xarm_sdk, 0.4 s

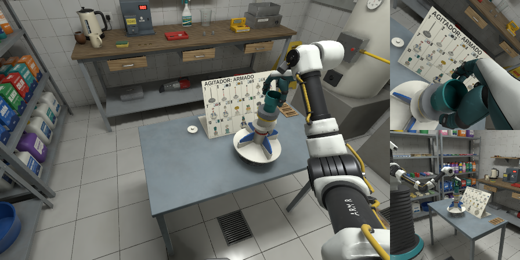R 560 -497 333, 0 0 -100, 100 0 0, 71, tips 15 4 124, 24 89 126, 6 89 125, -10 42 64, -22 40 58. Base. Head -18 42. Camera 89 -31 733, 68 -23 -70, -31 -95 1
arm.set_servo_cartesian([560.5, -496.7, 333.2, 180.0, -0.1, 90.0])
arm.set_gripper_position(625)
arm.move_thumb(15.1, 3.7, 124.2)
arm.move_index(23.9, 89.1, 125.6)
arm.move_middle(6.3, 89.5, 125.1)
arm.move_ring(-9.9, 41.6, 64.1)
arm.move_little(-21.8, 39.8, 58.2)
base.move(0.0, 0.0, 0.0)
head.move(-17.9, 42.1)

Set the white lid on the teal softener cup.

arm.set_servo_cartesian([560.7, -496.9, 371.3, 180.0, -0.1, 90.0])
arm.set_gripper_position(623)
arm.move_thumb(15.4, 4.0, 124.2)
arm.move_index(23.9, 89.4, 125.6)
arm.move_middle(6.3, 90.3, 125.1)
arm.move_ring(-9.9, 40.6, 65.1)
arm.move_little(-21.6, 38.8, 59.6)
base.move(0.1, -0.1, 0.0)
